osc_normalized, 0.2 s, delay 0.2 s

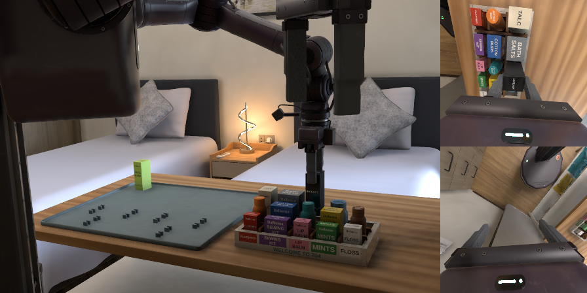R 290 -385 404, 0 0 -100, 0 100 0, 110. L 542 239 152, 0 -1 -100, 62 79 -1, 43. Base. Camera 105 -828 448, 19 96 -19, 98 -20 -4

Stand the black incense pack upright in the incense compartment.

[0.000, 0.000, 0.000, 0.000, 0.000, 0.000, -1.00, -0.001, 0.004, -0.071, 0.000, 0.000, 0.000, 0.27, 0.000, 0.000, 0.000]
